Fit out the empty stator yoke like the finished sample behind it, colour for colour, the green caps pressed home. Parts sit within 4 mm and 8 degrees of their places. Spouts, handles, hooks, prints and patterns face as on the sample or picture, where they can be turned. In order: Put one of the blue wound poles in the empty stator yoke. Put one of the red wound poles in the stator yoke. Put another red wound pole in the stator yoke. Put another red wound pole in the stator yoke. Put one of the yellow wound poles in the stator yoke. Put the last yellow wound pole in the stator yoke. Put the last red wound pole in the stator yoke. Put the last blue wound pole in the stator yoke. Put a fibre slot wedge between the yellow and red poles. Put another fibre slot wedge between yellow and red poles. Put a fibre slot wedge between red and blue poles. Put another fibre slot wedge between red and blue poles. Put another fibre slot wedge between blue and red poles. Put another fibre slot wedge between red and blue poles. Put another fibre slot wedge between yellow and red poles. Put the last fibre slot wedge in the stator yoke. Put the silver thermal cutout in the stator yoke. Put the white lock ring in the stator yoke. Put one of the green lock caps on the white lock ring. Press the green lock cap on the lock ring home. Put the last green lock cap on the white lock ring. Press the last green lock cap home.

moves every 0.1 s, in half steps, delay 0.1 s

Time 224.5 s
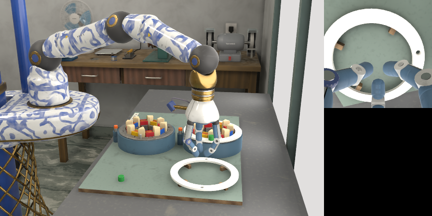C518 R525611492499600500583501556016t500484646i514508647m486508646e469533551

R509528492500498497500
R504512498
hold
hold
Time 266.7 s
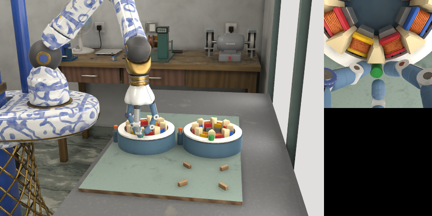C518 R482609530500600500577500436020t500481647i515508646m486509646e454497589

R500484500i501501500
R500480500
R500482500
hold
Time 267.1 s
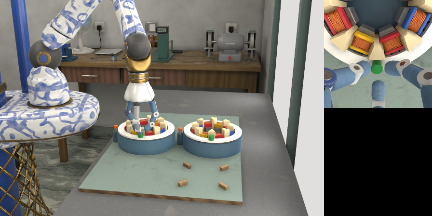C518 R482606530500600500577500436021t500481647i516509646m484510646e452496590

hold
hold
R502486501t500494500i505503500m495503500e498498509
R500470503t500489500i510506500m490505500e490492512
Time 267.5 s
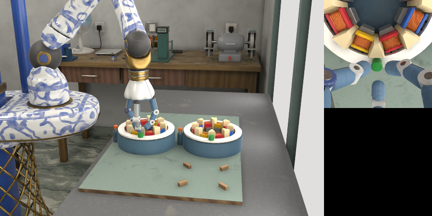C518 R482605530500600500577500436022t500481647i516509646m484510646e452496590

R501450511t500485500i514508500m486508500
R504432521t500487500i512507500m487507500
R509424543
R513428567
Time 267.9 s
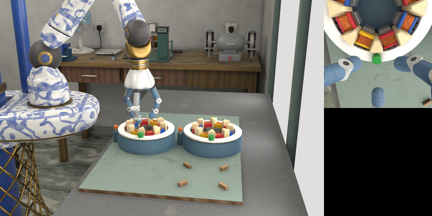C518 R482598532501600500577500436047t500468647i527516646m473516646e447492594

R518448592e445476548
R520470606502498501500e453484552
R522486613
R522494610
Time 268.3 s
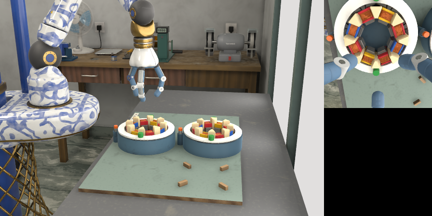C518 R486584550501600500577500437059t500462647i532519646m467519646e435486603

R520500596
R515502579
R509500556
R505500535
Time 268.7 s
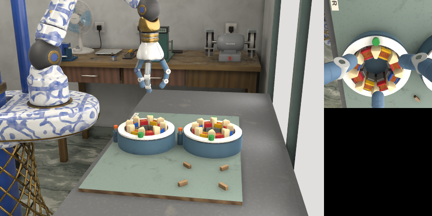C518 R489584568500600500577500437060t500462647i533519646m467519646e428485611

R503500515
R502500504
R500498500500500500500
hold
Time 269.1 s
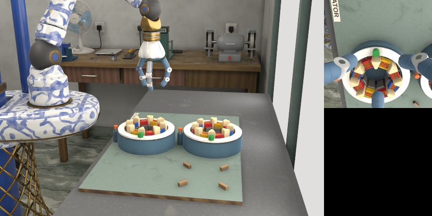C518 R491584575500600500577500437060t500462647i533519646m467519646e427485612

R500500500
hold
hold
hold
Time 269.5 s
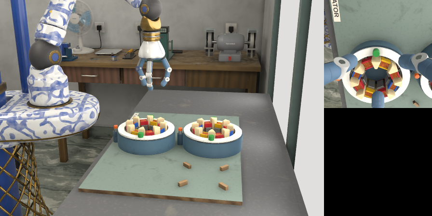C518 R491584575500600500577500437060t500462647i533519646m467519646e427485612

hold
hold
hold
hold
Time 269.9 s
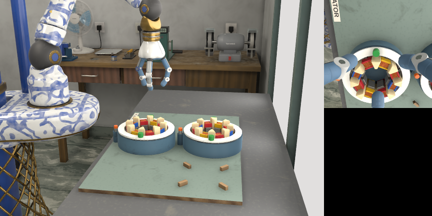C518 R491584575500600500577500437060t500462647i533519646m467519646e427485612

done
